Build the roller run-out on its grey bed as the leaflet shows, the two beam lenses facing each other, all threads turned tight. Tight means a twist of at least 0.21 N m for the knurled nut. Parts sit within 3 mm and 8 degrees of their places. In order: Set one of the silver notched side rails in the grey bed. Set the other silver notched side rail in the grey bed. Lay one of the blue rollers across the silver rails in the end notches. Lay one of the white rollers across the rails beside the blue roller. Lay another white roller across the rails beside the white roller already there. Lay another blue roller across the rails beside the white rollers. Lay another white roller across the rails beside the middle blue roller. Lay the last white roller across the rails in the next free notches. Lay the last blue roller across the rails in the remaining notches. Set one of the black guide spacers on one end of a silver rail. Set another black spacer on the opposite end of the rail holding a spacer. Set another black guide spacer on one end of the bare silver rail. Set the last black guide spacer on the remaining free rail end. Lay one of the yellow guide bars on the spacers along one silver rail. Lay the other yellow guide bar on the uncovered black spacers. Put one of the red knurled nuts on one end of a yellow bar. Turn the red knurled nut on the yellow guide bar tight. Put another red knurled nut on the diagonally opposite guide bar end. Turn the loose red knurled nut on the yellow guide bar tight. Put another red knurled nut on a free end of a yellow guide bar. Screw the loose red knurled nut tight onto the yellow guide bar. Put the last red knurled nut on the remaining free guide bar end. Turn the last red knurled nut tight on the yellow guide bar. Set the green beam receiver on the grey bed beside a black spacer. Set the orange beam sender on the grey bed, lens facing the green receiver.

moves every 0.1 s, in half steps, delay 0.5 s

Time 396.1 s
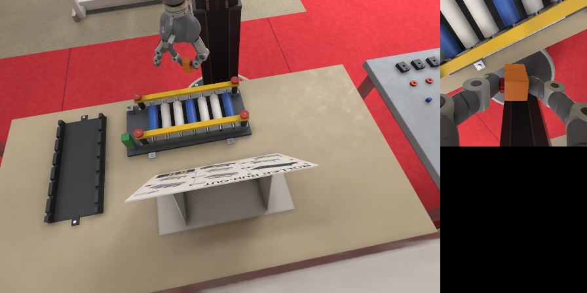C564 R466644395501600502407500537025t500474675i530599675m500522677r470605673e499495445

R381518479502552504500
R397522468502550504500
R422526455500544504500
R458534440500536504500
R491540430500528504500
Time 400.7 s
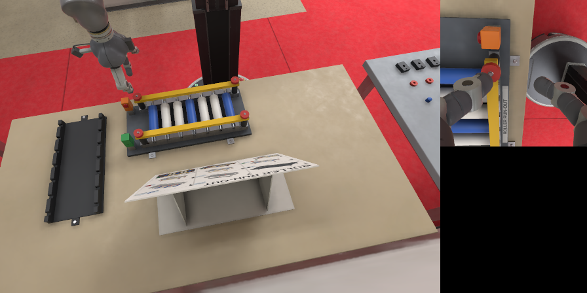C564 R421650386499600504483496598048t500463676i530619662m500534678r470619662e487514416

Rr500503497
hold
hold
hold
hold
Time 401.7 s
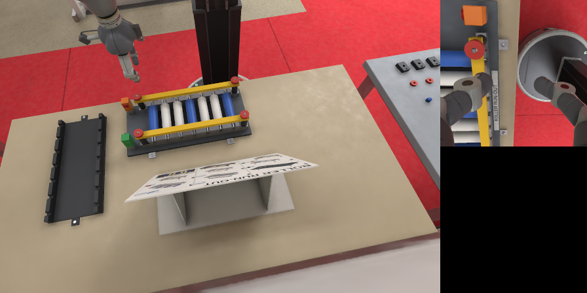C564 R426647392499600505483495598048t500463676i530624657m500534678r470623659e490509421

hold
hold
hold
hold
hold
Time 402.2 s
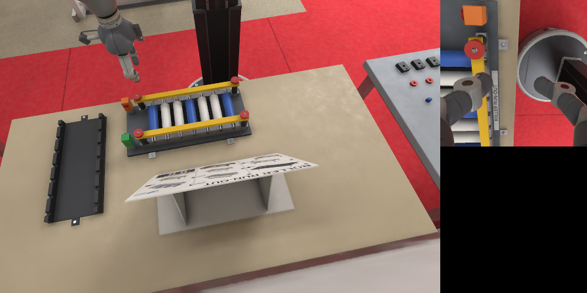C564 R426647392500600505483495598048t500463676i530624657m500534678r470623659e490509421

done
